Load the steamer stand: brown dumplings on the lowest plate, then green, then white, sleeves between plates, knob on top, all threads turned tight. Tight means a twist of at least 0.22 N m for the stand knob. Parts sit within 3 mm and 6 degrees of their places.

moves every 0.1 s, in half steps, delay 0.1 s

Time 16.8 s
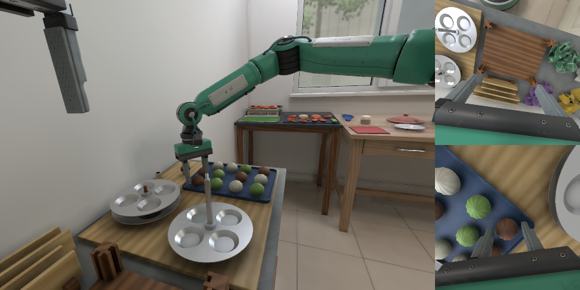C518 R480577398504600492412500452052e560483426 L462504284500600500473500404110e507464203

R502498499500500500483
hold
hold
hold
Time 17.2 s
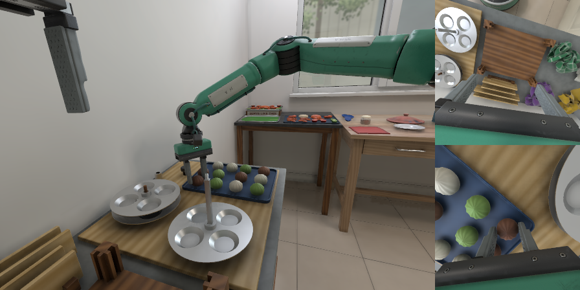C518 R480577398504600492412500452039e560483426 L462504284500600500473500404110e507464203

hold
R504492498
R503486501
R503472501
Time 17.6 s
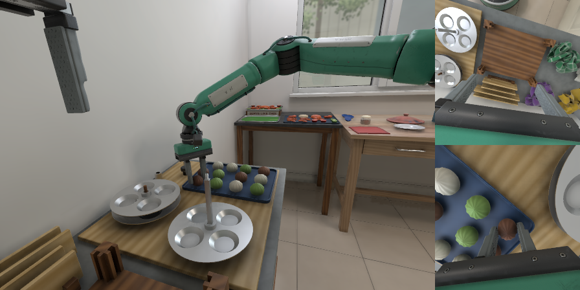C518 R480576398504600492412500452036e560482426 L462504284500600500473500404110e507464203

R502464499
R502472499
hold
hold
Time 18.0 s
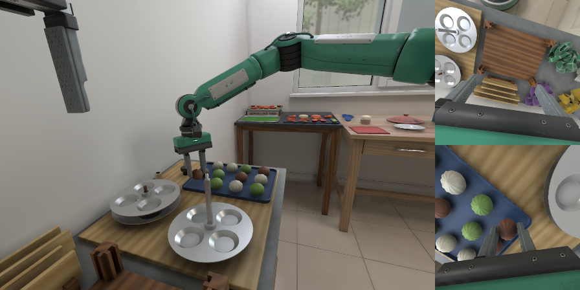C518 R480570398504600492412500452035e561480427 L462504284500600500473500404110e507464203

hold
hold
R504476485500492500500e493486490
R505456467500480500500
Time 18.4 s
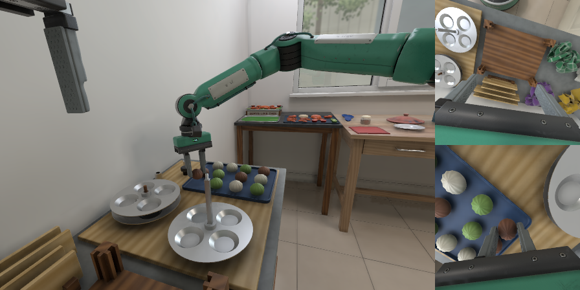C518 R480570398505600492413500451035e561479426 L462504284500600500473500404110e507464203

R504456437500472500500
R506470410500468500500
R506480396500464500500
R507484394500464500500e463490453
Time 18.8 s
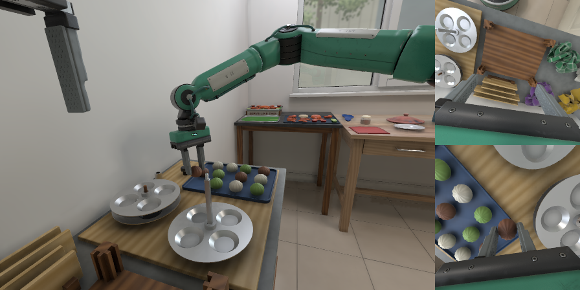C518 R481563382506600493425500434035e557475421 L462504284500600500473500404110e507464203

R508486396500464500500e462490449
R508484396500464500500e460494446
R508486396500464500500e462498445
R508488396498464501500e464502444
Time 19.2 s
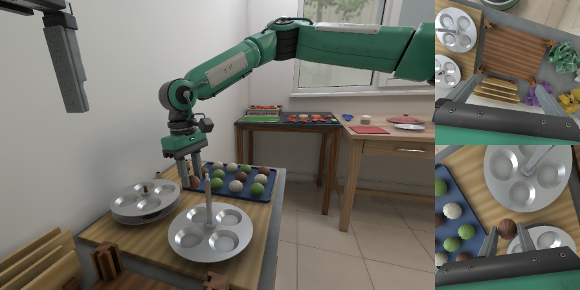C518 R482560359507600496446500416035e549472409 L462504284500600500473500404110e507464203

R508488396498464501500e464502439
R507492398500464500500
R506516416500468500500
R505542438498472501500
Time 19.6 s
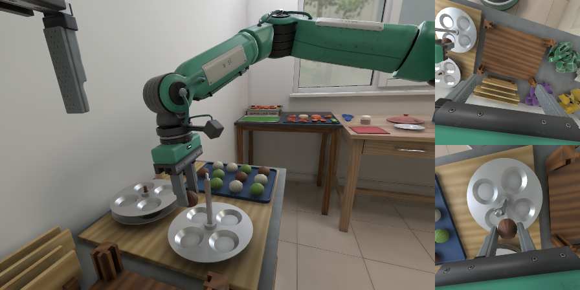C518 R482558337508600498471500404035e541473397 L462504284500600500473500404110e507464203

R504552470498484501500
R501544493
R503524501
R503504503500500500500
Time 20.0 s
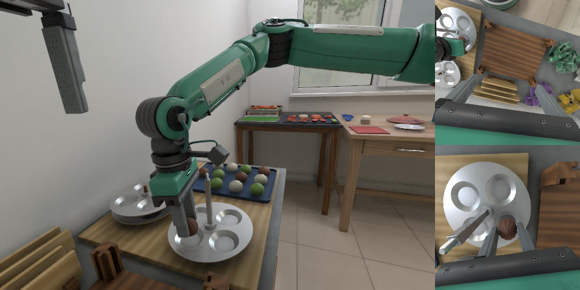C518 R482569331509600498480500402035e539479394 L462504284500600500473500404110e507464203

hold
R503498501
hold
R503506501
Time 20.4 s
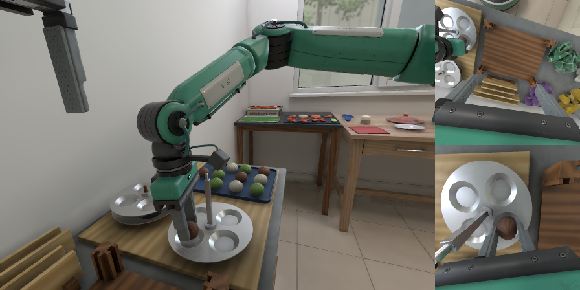C518 R482569331509600498480500402035e539479394 L462504284500600500473500404110e507464203

R501512502
R501512502
R503508501
hold
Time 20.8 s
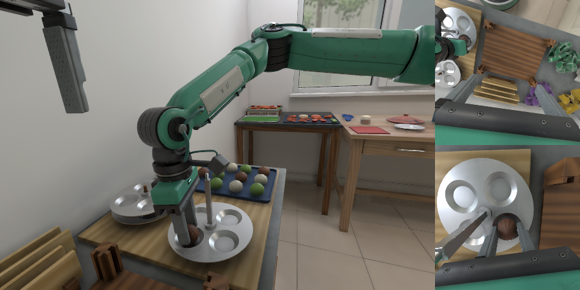C518 R482572331509600498480500402035e538481393 L462504284500600500473500404110e507464203

hold
hold
hold
R503498501500500500516
hold
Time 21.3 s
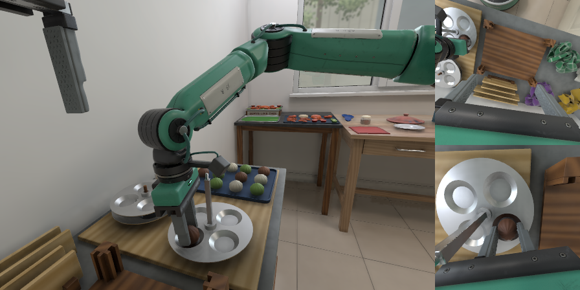C518 R482572331509600498480500402039e538481393 L462504284500600500473500404110e507464203

hold
hold
R501494502
R501470502
R502442504501500502500e508466503
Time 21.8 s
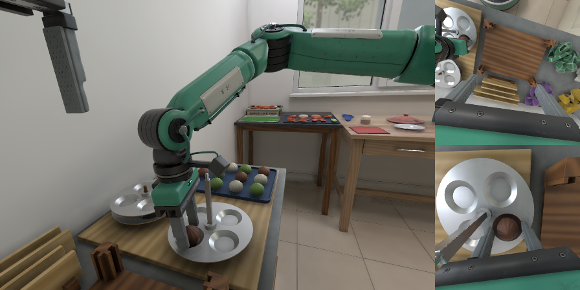C518 R482572331509600498480500402051e538481393 L462504284500600500473500404110e507464203

R504424518500500504500e515454515
R505422540501500506500
R504454573502500510500
R502492598503500512500
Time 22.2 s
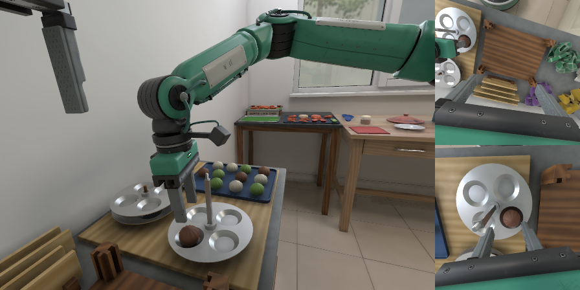C518 R482556337505600499480500402051e544470401 L462504284500600500473500404110e507464203

R503514610501500513500e540502570
R503516610501500513500e544502568
R503514608503500512500e544508564
R503516608503500512500e545512561
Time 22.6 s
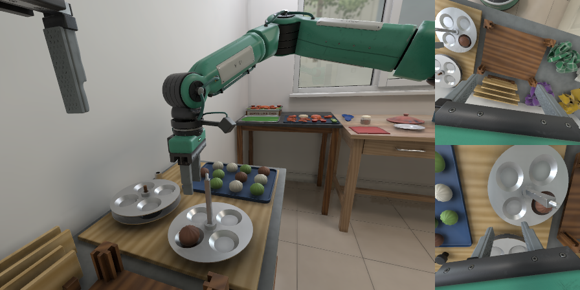C518 R483558358496600500480500402051e552469413 L462504284500600500473500404110e507464203

R503516608501500513500e549512559
R503516608502500514500
R503516608504500514500
R502516607504500514500
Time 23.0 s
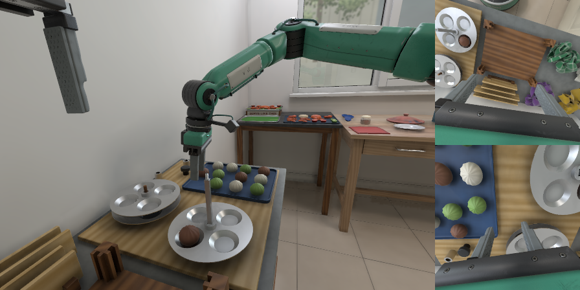C518 R483562381487599502480499402051e564472426 L462504284500600500473500404110e507464203

R502516607503500512500
R503516604503500512500e549538546
R502512587502500510500e541536537
R504508564501500508500
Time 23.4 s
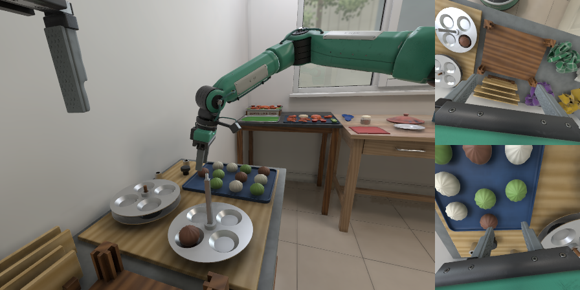C518 R484566407477597504481500402051e578479439 L462504284500600500473500404110e507464203

R501502532
hold
hold
hold
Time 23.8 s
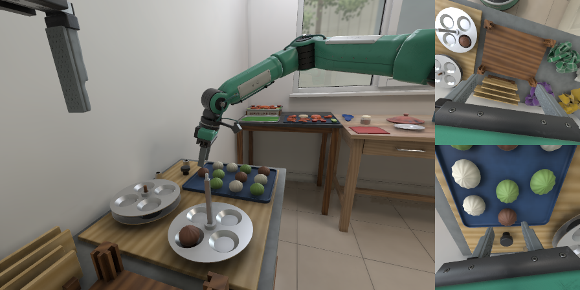C518 R484567414475597505481500402051e580480441 L462504284500600500473500404110e507464203

hold
hold
R501518497
R499538498
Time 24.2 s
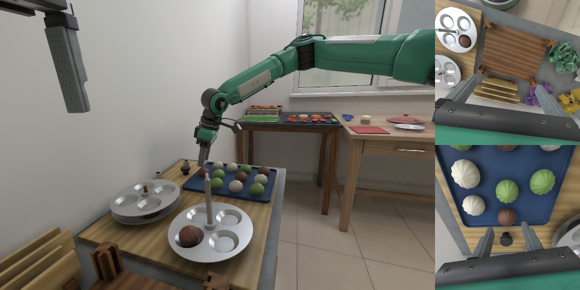C518 R484569413474597505481500402051e579481441 L462504284500600500473500404110e507464203

R500544500
R501532497
R503516497
R502502499
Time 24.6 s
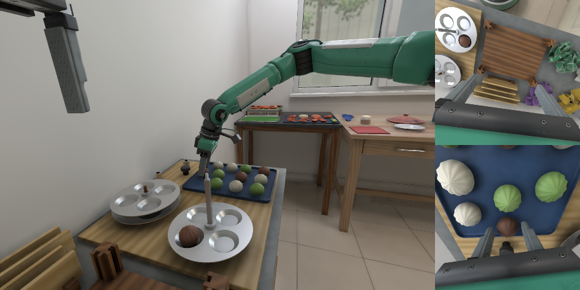C518 R484576413475597505481500402051e578484440 L462504284500600500473500404110e507464203

hold
R502498499500500500484
hold
hold
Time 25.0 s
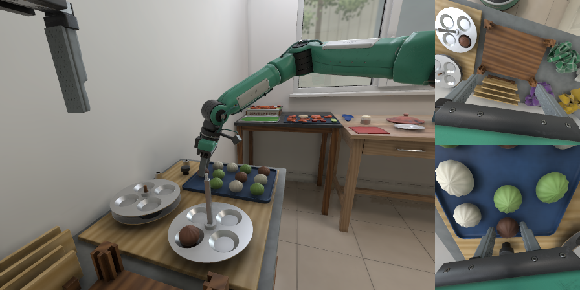C518 R484576413475597505481500402039e578484440 L462504284500600500473500404110e507464203

hold
hold
R502492499
R502486499
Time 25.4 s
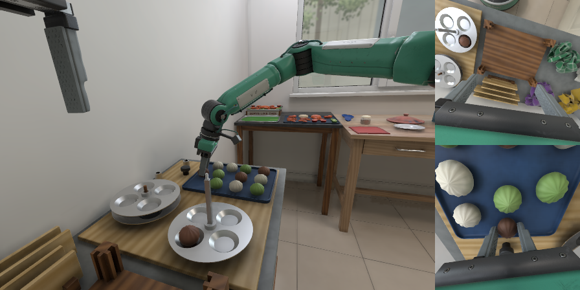C518 R484576413475597505481500402036e578484440 L462504284500600500473500404110e507464203

R501472497
R501462497
R502472499
R504490498
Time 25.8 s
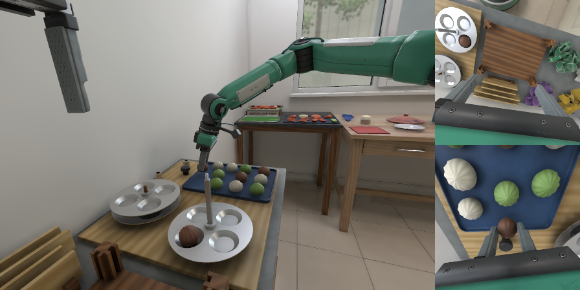C518 R483570413475597505481500402036e579482440 L462504284500600500473500404110e507464203

hold
R502498499
R503494497
R507476486
R511460471
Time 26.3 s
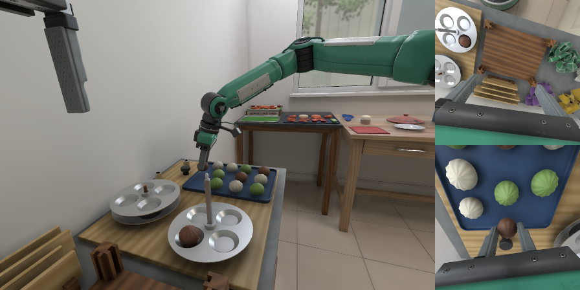C518 R484570413475597505481500402036e579481441 L462504284500600500473500404110e507464203

R519462441e491474489
R529476413e481474482
R531486398
R531492398
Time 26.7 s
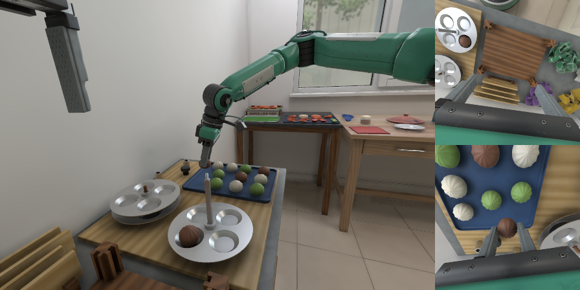C518 R487563401474597505481500402036e578476439 L462504284500600500473500404110e507464203

R531494398
R533494398
R533492398500500500500e456482461
R533492398
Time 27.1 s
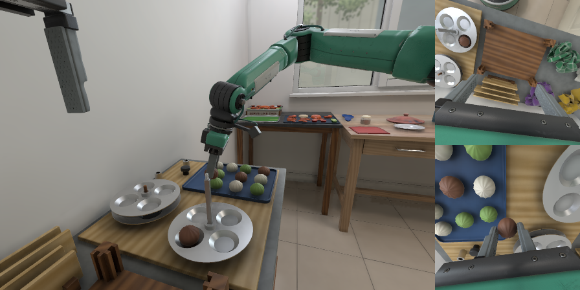C518 R493562379474597505481500402036e572474434 L462504284500600500473500404110e507464203

R532492400
R533496402
R531508407500500500500
R526522421e450506448
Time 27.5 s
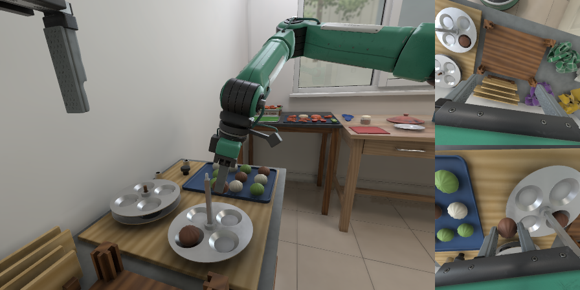C518 R500561354474596505480500402036e559470422 L462504284500600500473500404110e507464203

R517534451
R507536481
R504522498
R503506501
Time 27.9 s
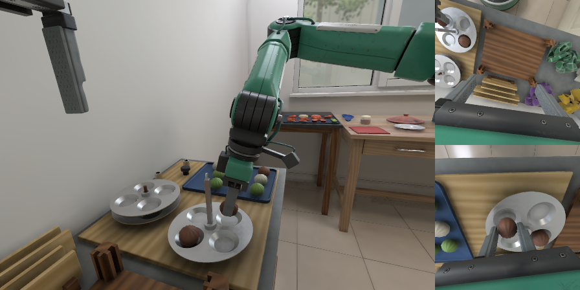C518 R503568345474596505480500402036e554473417 L462504284500600500473500404110e507464203

hold
hold
R502504499
R504512498
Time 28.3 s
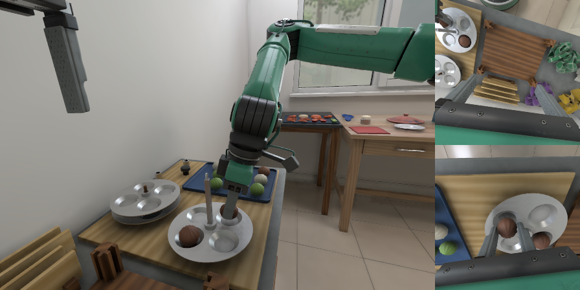C518 R503569345474596505480500402036e554474417 L462504284500600500473500404110e507464203

R504512500
R503508501
hold
hold
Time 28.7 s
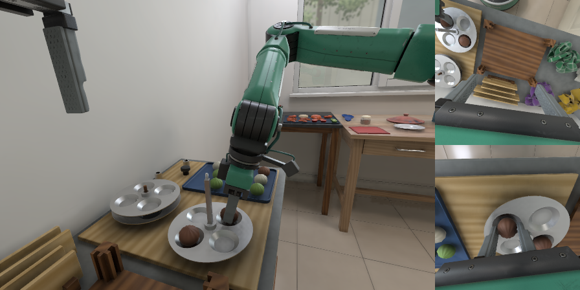C518 R503571345474596505480500402036e553475416 L462504284500600500473500404110e507464203

hold
R503498501500500500516
hold
hold
hold
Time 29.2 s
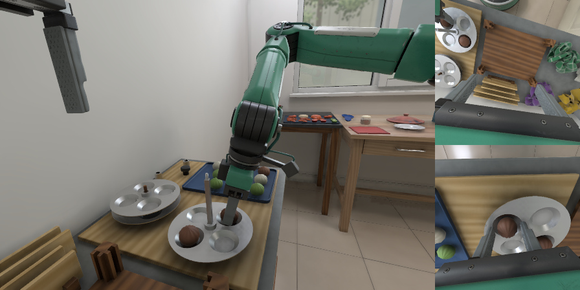C518 R503571345474597505480500402052e553475416 L462504284500600500473500404110e507464203

R502486499
R502460499
R509444511500508500500
R525444532499522498500
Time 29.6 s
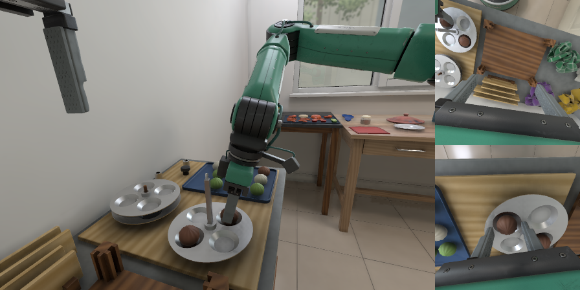C518 R503566345474597505480500402052e555471418 L462504284500600500473500404110e507464203

R537464553498532496500e540476535
R544490568498536496500
R544506574500536496500
R540512579498536496500
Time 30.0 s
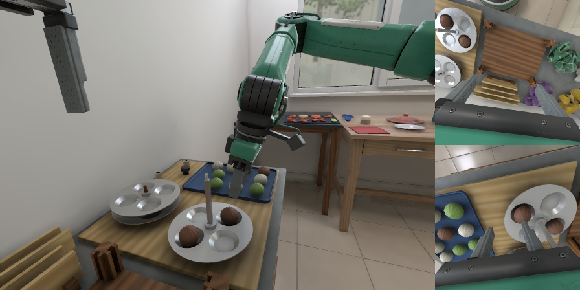C518 R511561357478597510457500410052e565468427 L462504284500600500473500404110e507464203

R532512582498536496500
R527512584498536496500e552510542
R518512584499536498500
R508512586499536498500
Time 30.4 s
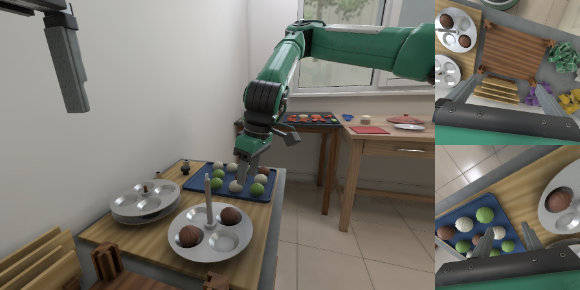C518 R517563373483598513437500422052e575470435 L462504284500600500473500404110e507464203

R499512586498534496500e545534537
R495512586497534497500e544542535
R492510576497532499500e532530523
R493506558500524500500e518516512
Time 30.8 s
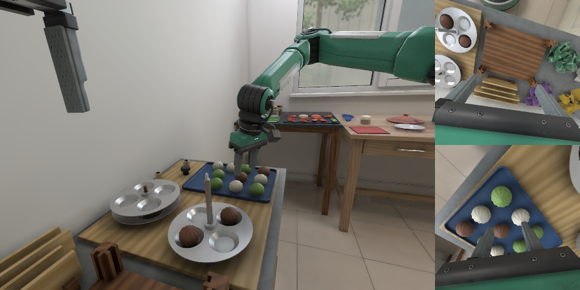C518 R518566392489598515419500441052e586476443 L462504284500600500473500404110e507464203

R494502536500514500500
R498500514500506500500
hold
hold
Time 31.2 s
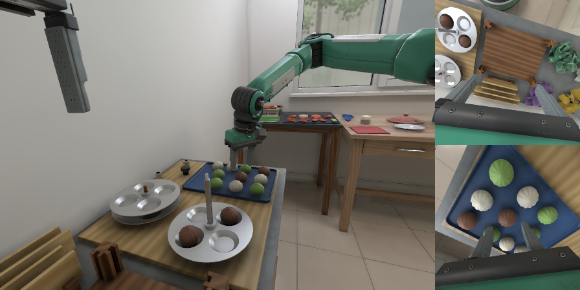C518 R516568401491598515412500452052e590479445 L462504284500600500473500404110e507464203

hold
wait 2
R501498497
hold
hold
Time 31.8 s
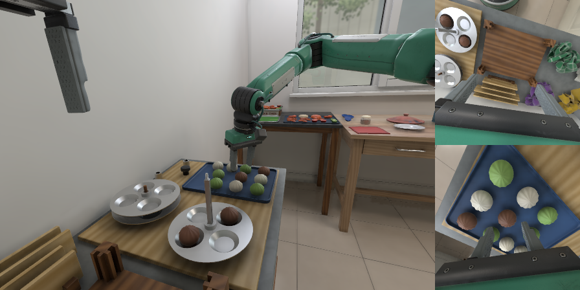C518 R516567401491598515412500452052e589479445 L462504284500600500473500404110e507464203

hold
R502518499
R500538500
R500542500
R502534499
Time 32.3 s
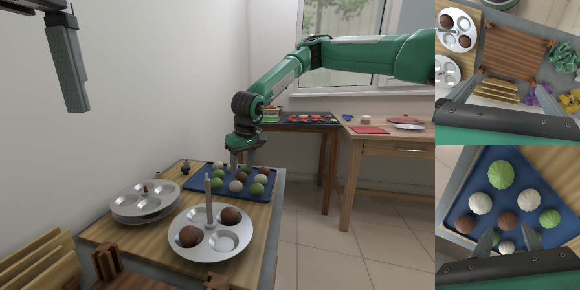C518 R516573401491598515412500452052e587482445 L462504284500600500473500404110e507464203

R502518499
hold
hold
R502496499500500500483
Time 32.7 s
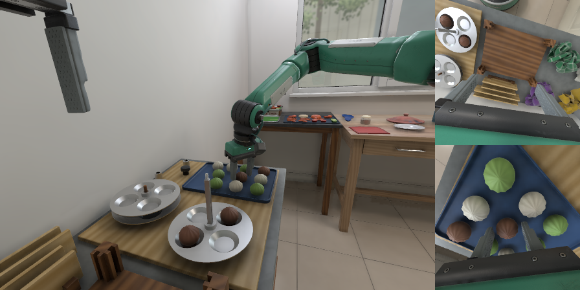C518 R516577401491598515412500452052e587483445 L462504284500600500473500404110e507464203

hold
R502498499
hold
hold
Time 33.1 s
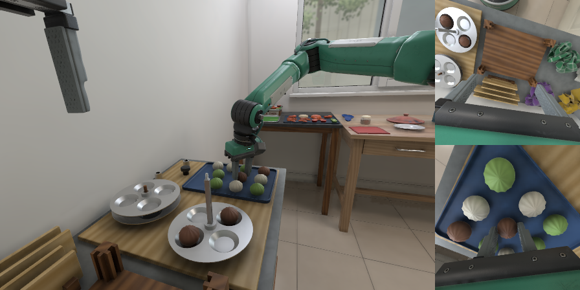C518 R516576401491598515412500452037e587483445 L462504284500600500473500404110e507464203

R502494499
R502486499
R501472497
R504462498
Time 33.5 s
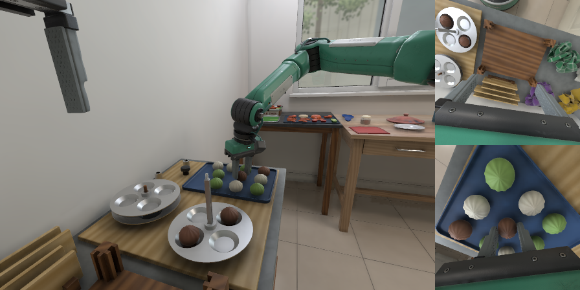C518 R516575401491598515412500452036e587482445 L462504284500600500473500404110e507464203

R502472499
hold
hold
hold
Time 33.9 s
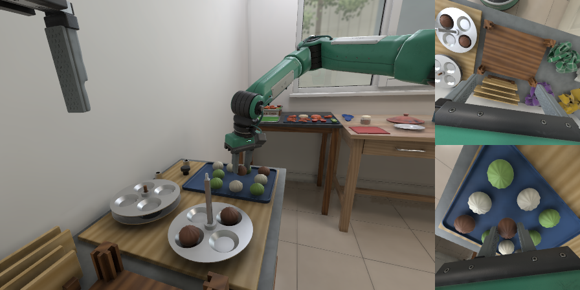C518 R516570401491598515412500452036e589481445 L462504284500600500473500404110e507464203

hold
hold
R503474492500498500500
R504450480500494500500e497474493
R507444451500490500500
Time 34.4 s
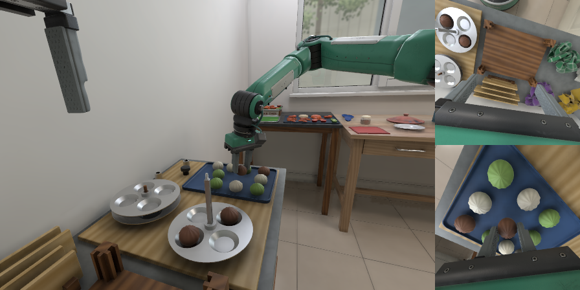C518 R516569400491598515413500451036e589480445 L462504284500600500473500404110e507464203

R509452422500488500500
R506468405500488500500
R503486400500490500500e435482457
R501498399500490500500
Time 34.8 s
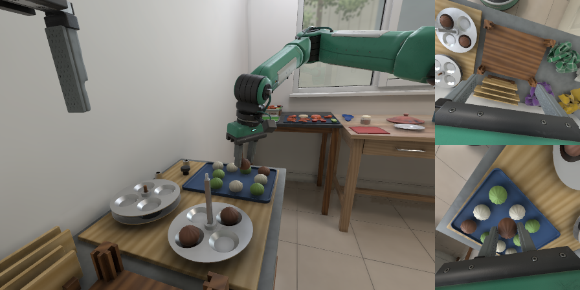C518 R517559386490598514417500444036e583474441 L462504284500600500473500404110e507464203

R495500397500488500500
R488502396500486500500
R481502399500488500500e423494431
R474502402500488500500
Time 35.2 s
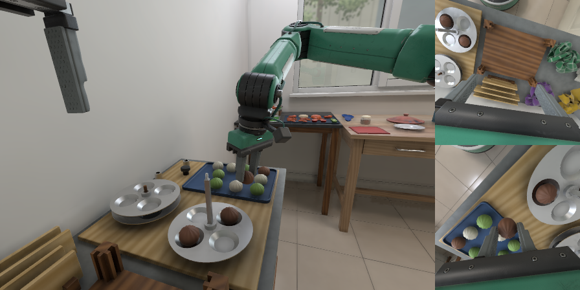C518 R514559361489598514423500436036e563471426 L462504284500600500473500404110e507464203

R467500403500488500500
R462502405498488501500
R457504410498488501500
R460516420500488500500
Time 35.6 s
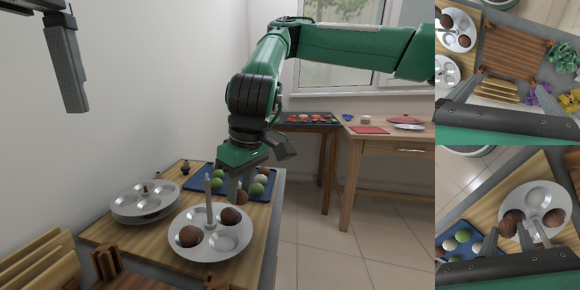C518 R507560342488598513428500431036e552472413 L462504284500600500473500404110e507464203

R465528432500490500500e455526435
R479538459498492501500e471522454
R492536486e486524484
R500522500e495520498
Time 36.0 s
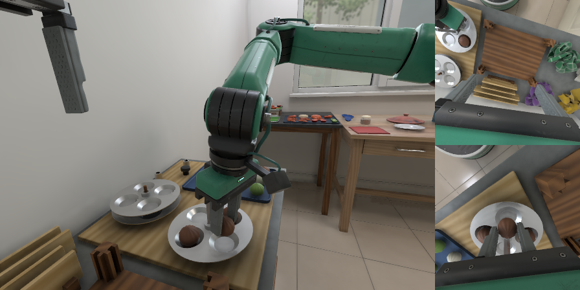C518 R500566328488599512433501425036e542476400 L462504284500600500473500404110e507464203

R503506503
hold
R503498501
hold
